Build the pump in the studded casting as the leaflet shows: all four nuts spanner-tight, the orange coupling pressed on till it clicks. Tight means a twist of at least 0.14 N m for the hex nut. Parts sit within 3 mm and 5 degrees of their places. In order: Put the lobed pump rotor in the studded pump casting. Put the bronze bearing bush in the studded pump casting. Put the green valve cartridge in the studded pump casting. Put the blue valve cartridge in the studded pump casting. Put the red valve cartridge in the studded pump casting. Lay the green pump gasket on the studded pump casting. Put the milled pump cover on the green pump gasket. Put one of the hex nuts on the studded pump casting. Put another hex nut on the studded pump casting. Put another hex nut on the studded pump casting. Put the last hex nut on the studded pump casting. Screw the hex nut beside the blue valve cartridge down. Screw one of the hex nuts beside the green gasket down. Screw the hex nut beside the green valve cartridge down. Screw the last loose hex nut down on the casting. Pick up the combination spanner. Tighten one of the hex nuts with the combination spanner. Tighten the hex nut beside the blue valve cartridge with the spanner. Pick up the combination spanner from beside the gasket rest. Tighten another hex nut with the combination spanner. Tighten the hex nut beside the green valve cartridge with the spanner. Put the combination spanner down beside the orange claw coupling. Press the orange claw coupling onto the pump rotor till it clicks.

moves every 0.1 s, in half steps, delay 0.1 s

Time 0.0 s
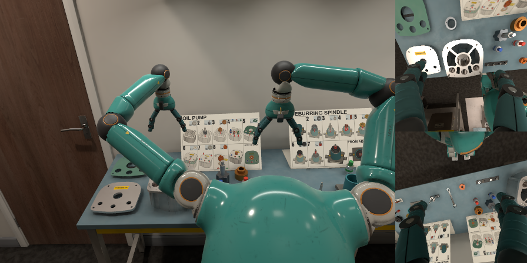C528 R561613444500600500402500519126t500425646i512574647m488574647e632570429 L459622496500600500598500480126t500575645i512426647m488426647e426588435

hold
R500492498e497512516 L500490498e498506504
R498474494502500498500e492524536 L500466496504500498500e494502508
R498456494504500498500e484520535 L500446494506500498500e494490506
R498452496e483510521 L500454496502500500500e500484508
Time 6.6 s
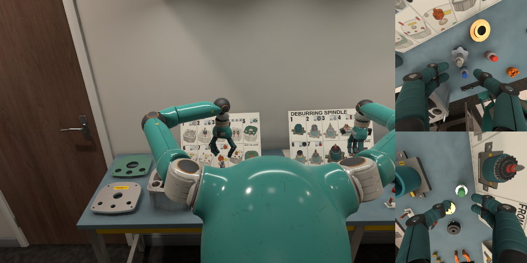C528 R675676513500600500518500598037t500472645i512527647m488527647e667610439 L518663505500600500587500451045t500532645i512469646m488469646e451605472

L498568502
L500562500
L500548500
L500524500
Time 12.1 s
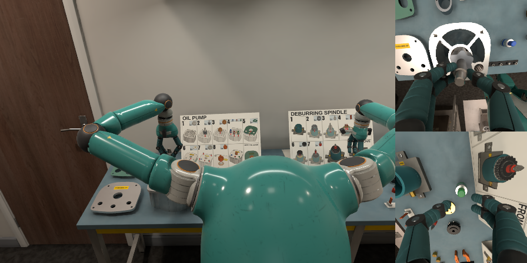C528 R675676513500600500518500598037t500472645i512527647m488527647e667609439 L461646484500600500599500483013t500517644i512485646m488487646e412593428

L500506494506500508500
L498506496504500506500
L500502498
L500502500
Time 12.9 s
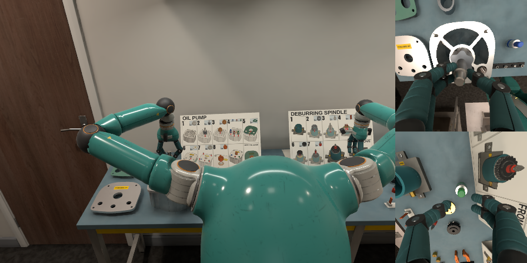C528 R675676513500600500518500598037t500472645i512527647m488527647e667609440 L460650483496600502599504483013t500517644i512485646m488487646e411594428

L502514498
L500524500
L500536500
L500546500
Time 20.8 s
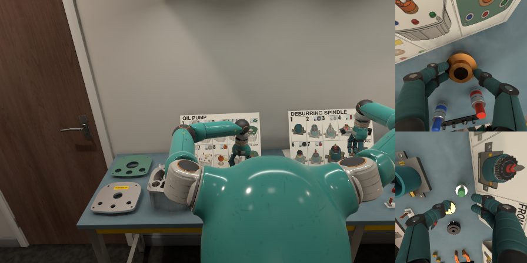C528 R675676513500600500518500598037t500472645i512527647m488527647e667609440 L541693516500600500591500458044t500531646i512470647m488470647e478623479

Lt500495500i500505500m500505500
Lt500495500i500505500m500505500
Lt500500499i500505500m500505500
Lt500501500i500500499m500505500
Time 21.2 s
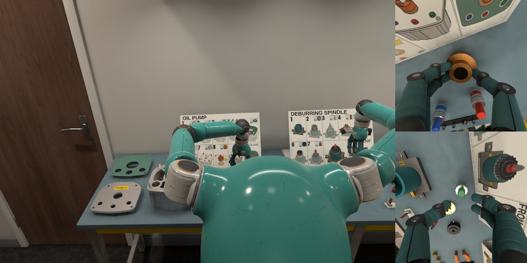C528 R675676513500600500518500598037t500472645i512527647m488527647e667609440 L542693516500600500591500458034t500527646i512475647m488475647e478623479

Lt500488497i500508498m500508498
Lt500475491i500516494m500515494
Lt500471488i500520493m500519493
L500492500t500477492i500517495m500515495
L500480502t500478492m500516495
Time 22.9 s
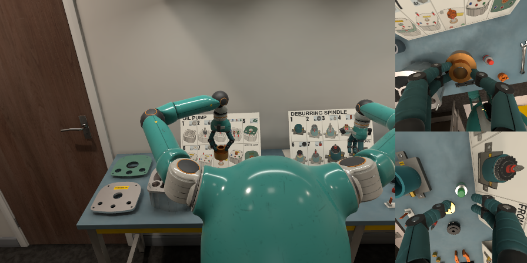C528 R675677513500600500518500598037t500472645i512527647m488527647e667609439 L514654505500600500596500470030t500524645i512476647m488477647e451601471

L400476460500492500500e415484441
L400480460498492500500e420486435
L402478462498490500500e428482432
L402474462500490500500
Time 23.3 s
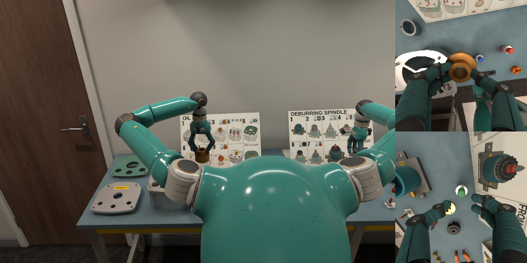C528 R675676513500600500518500598037t500472645i512527647m488527647e667609440 L492650496500600500597500477030t500524645i512476647m488477647e431598458

L400476460500490502500
L402476460498492502500
L412482465498494500500
L426488471500496500500
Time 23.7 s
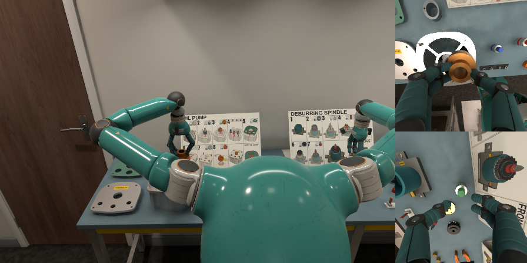C528 R675676513500600500518500598037t500472645i512527647m488527647e667609439 L470646488500600500599500484030t500524645i512476647m488477646e417595440

L449498481
L471508488
L488512493
L496506498
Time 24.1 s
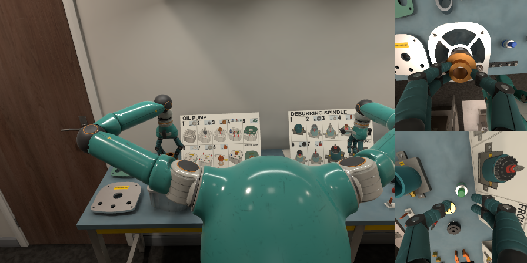C528 R675676513500600500518500598037t500472645i512527647m488527647e667609439 L460648484500600500599500485030t500524645i512476647m488477647e411594428

L500500500500498502500
hold
L502494500500500500500
hold
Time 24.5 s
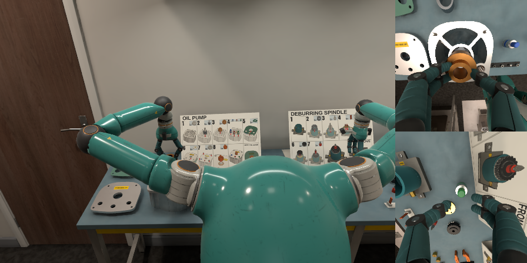C528 R675676513500600500518500598037t500472645i512527647m488527647e667609439 L460649484500600500599500486030t500524645i512476647m488477647e411594428

hold
L502500498
L502508496502500502500
L502516496
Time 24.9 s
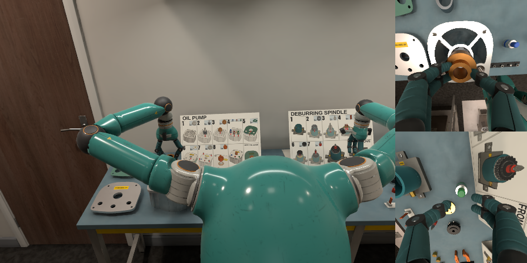C528 R675676513500600500518500598037t500472645i512527647m488527647e667609439 L460650484500600500599500485030t500524645i512476647m488477647e411595428

L502522498
L500524500
L500520500
L500514498
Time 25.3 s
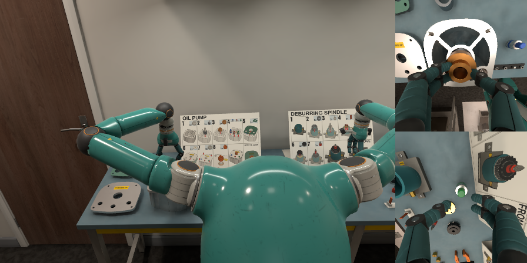C528 R675676513500600500518500598037t500472645i512527647m488527647e667609440 L460656484499600500599501486030t500524645i512476647m488477647e411596428

L502510498
L502510500
L500512500
L500510498
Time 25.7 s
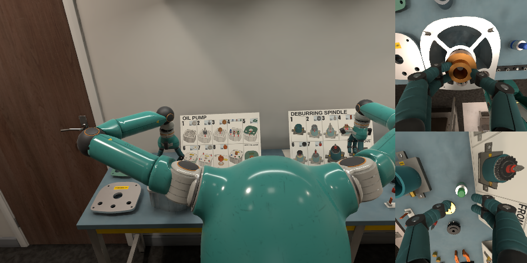C528 R675676513500600500518500598037t500472645i512527647m488527647e667609439 L461660484499600500599501486030t500524645i512476647m488477647e411597429

L500508498
L500506500
L502508500
L502512500
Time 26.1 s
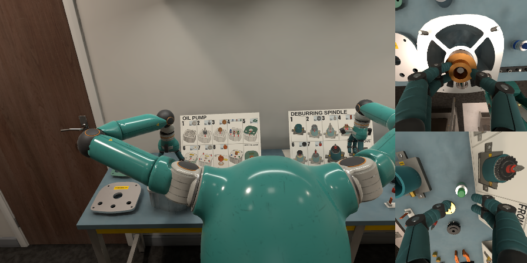C528 R675676513500600500518500598037t500472645i512527647m488527647e667609440 L460663484499600500599501485030t500524645i512476647m488477647e410598429

L500518498
L500522498e500498500
L500522500
L500516500
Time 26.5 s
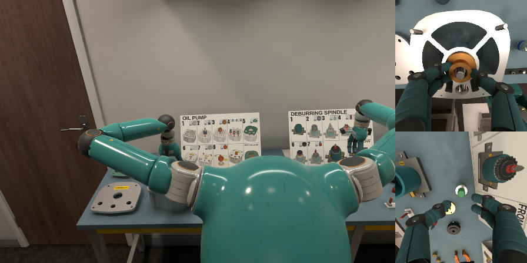C528 R675676513500600500518500598037t500472645i512527647m488527647e667609440 L461669484499600500599501485030t500524645i512476647m488477647e411599430

L500514498
hold
L502496500
hold
hold
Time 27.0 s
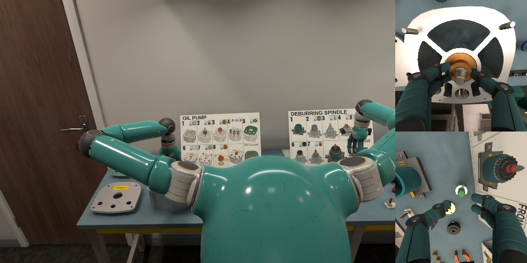C528 R675676513500600500518500598037t500472645i512527647m488527647e667609440 L461672484499600500599501485030t500524645i512476647m488477646e411600430

L500500500t500478491i500520493m500518493
Lt500492497i500507498m500506498
Lt500501500i500499500m500499500
Lt500502500i500498500m500498500
Lt500503500i500497500m500497500
Lt500504500i500496500m500496500
Lt500512500i500488500m500487500
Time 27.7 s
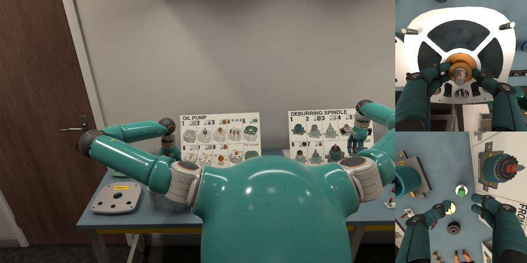C528 R675677513500600500518500598037t500472645i512527647m488527647e667609440 L461672484499600501599501485036t500527645i512473647m488474647e411600430

Li500490500m500487500
Lm500491500
hold
hold
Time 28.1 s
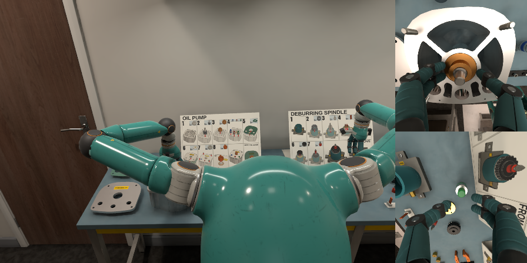C528 R675677513500600500518500598037t500472645i512527647m488527647e667609440 L461672484499600500599501485058t500538645i512463647m488462647e411600430

Lt500501500
L500498500
hold
L500492500
L500468500
L504442500500502500500
L526430502500510500500
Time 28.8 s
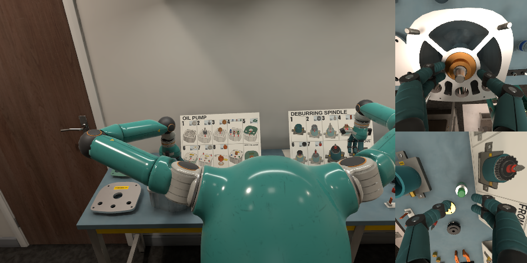C528 R675677513500600500518500598037t500472645i512527647m488527647e667609440 L461669483499600500599501485059t500539645i512462647m488462647e411599430

L552434501500518500500
L578458505500524500500
L596488506498526500500
L604508506498528500500e549510581
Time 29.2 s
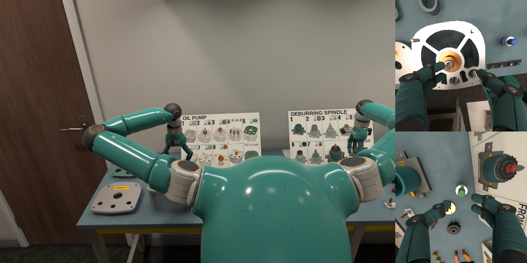C528 R675676513500600500518500598037t500472645i512527647m488527647e667609440 L471656484499600501596501474059t500539645i512462647m488462647e414597436

L606512506500528498500
L606514504500526498500
L604516504500526498500
L600526506500528500500
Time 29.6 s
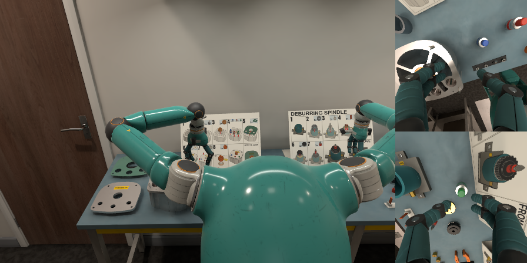C528 R675676513500600500518500598037t500472645i512527647m488527647e667609440 L494658485500600500589500454059t500539645i512462647m488462647e427600454

L592536506500526500500
L564550504500522498500e550526539
L534560502500516498500e525528520
L512554501500510498500
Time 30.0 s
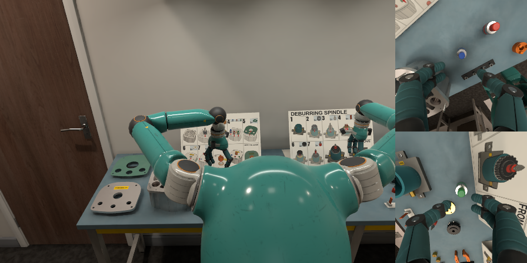C528 R675677513500600500518500598037t500472645i512527647m488527647e667609440 L513666487500600500579500438059t500539645i512462647m488462647e441606467

L502540500
L498528498
L500514500
hold
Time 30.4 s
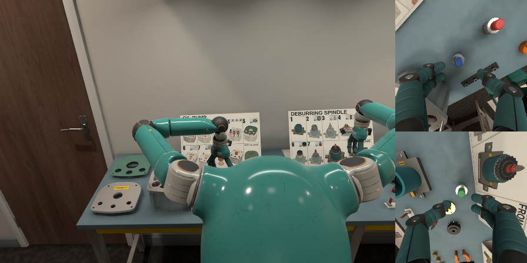C528 R675677513500600500518500598037t500472645i512527647m488527647e667609440 L515676487500600500576500435059t500539645i512462647m488462647e443611468

hold
hold
R496524500
R492548500
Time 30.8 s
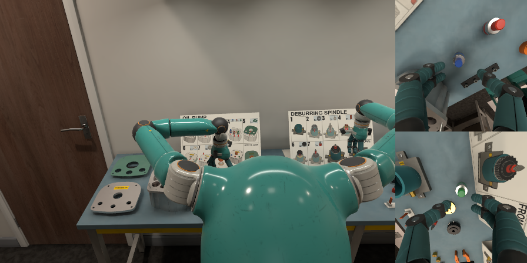C528 R675677513500600500518500598037t500472645i512527647m488527647e667609440 L515676487500600500576500435059t500539645i512462647m488462647e443611468

R492558502
R496550502
R500530500
R502510500
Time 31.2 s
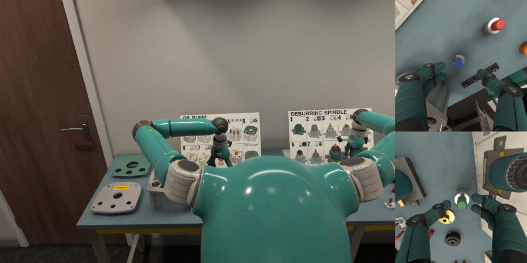C528 R673688513500600499518501598037t500472645i512527647m488527647e667614441 L515676487500600500576500435059t500539645i512462647m488462647e443611468

R500500500502500500500
hold
hold
Rt500504500i500496500m500496500
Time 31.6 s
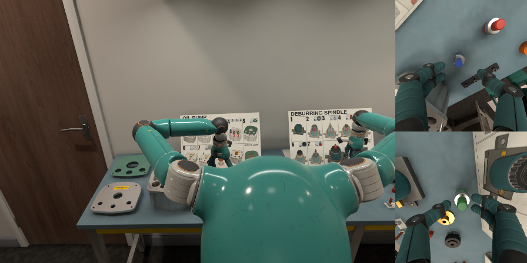C528 R673689513500600500518500598037t500472645i512527647m488527647e667615440 L515676487500600500576500435059t500539645i512462647m488462647e443611468

Rt500512500i500488500m500488500
Rt500512500i500488500m500488500
Rt500505500i500495500m500495500
Rt500508497i500493498m500493498
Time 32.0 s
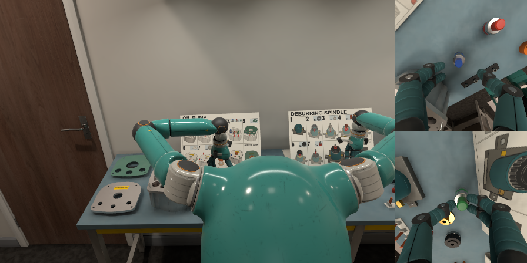C528 R673689513500600500518500598017t500483646i512517647m488517647e667615440 L515676487500600500576500435059t500539645i512462647m488462647e443611468

Rt500503500i500497500m500497500
Rt500508497i500494498m500493498
Rt500517492i500487495m500486495
Rt500526486i500481491m500480491
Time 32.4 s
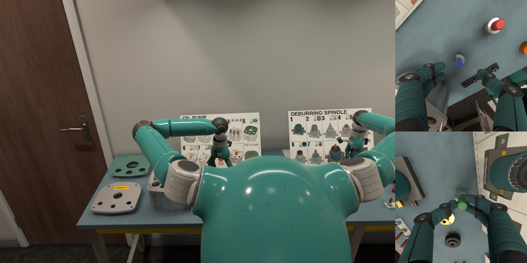C528 R673689513500600500518500598011t500486645i512514646m488514646e667615440 L515676487500600500576500435059t500539645i512462647m488462647e443611468

R500492502t500522488i500483493m500482492
R500480500t500517492i500487495m500486494
R500456500t500513494i500489496m500488495
R500432500t500515493i500488495m500486494
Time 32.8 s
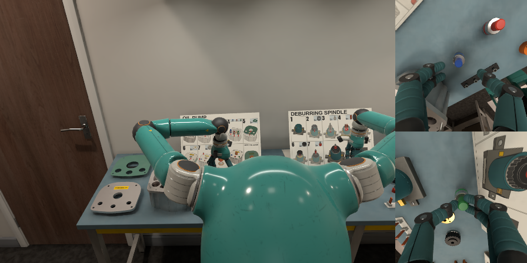C528 R674686513500600500518500598009t500488644i512513646m488514646e667614440 L515676487500600500576500435059t500539645i512462647m488462647e443611468

R498410500t500516493i500487495m500485494
R498396500t500517492e498456498
R500390500t500516492e494452500
R500394498t500516493i500488495m500486494e492460504
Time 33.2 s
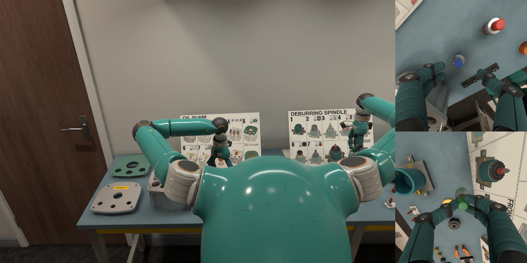C528 R673666513500600501517499598009t500487644i512513646m488514646e668607439 L515676487500600500576500435059t500539645i512462647m488462647e443611468

R500402498e490464505
R498420500t500515493i500489495m500487494e487470509
R498440500t500514494m500487495e489478509
R500456500i500489496m500488495e492484508
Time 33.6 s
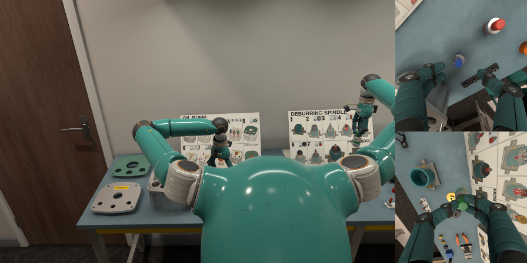C528 R674646513500600501518499598009t500487644i512513646m488514646e666599439 L515676487500600500576500435059t500539645i512462647m488462647e443611468

R500472500t500513494i500490496
R500484500
hold
R500498500500500502500
